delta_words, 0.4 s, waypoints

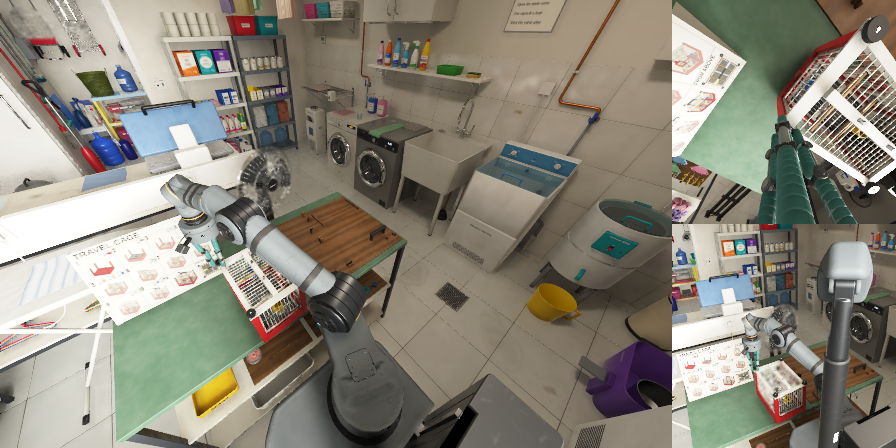R -423 635 518, 0 100 0, 84 0 54, 23. Base. Camera 848, 0 66 75, 100 0 0

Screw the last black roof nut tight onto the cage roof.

R left 2 up 1 away 1 cw 52 close 23
